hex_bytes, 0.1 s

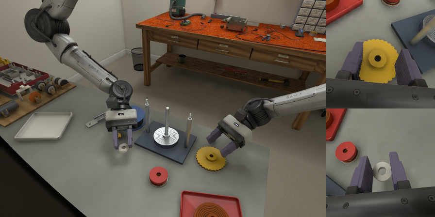R -112 443 399, 15 47 -87, -99 -1 -17, 30. L 188 471 423, -76 47 -44, -50 0 86, 54. Base. Camera 531, 1 61 79, 100 -2 0

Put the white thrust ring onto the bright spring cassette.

8E27A275278080783FFFB8008008008008008006CD800800800
